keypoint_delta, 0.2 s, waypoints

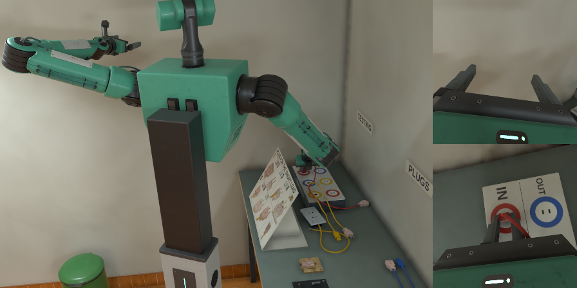R 370 1083 1955, -3 82 57, 100 0 6, 21. L -425 370 1945, 41 7 91, 88 22 -41, 110. Base. Camera 1165, -3 42 91, 100 7 0

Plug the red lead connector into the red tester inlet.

R500500499490500499512500501 L500500500500501500500500500 B500500500
